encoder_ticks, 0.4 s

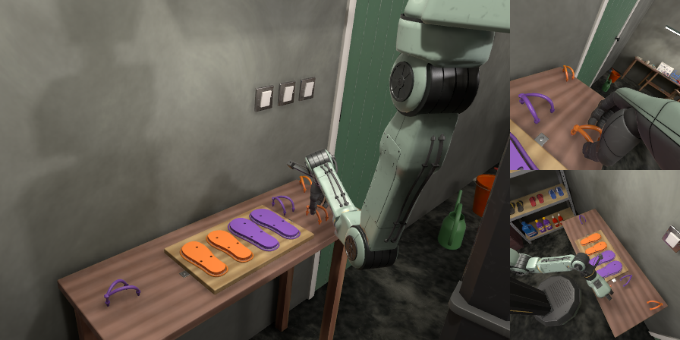R joints 38 6 100 -26 -76 55, 458 -388 886, 14 -2 -99, -1 -100 2, 34, tips 20 28 149, 31 77 150, 8 84 150, -13 50 69. Torso joints 739. Camera -122 769 1616, 54 -73 -43, -79 -62 5
2484,2116,3182,1755,1179,2669,34,20,28,149,31,77,150,8,84,150,-13,50,69,739

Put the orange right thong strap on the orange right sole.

2471,2116,3193,1749,1165,2676,19,21,41,146,30,71,148,8,79,148,-13,52,68,739
